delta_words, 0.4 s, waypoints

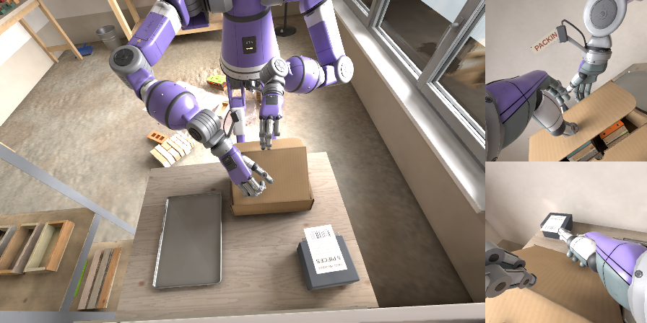R -5 559 344, 56 80 22, 16 15 -97, 0, tips 65 96 80, 23 80 105, 5 84 111, -13 78 106. L 20 501 423, -6 84 -55, 9 55 83, 49, tips 15 -15 124, 23 -79 126, 6 -79 125, -10 -41 66. Base. Camera 690, -9 81 58, 99 10 0

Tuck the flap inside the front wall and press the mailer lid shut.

R right 28 down 37 near 51 tipaway 1 cw 1t500500499i500500501m500500500r500500501 L right 1 down 11 near 2 open 1t500500500i500500500m500501500r500500500
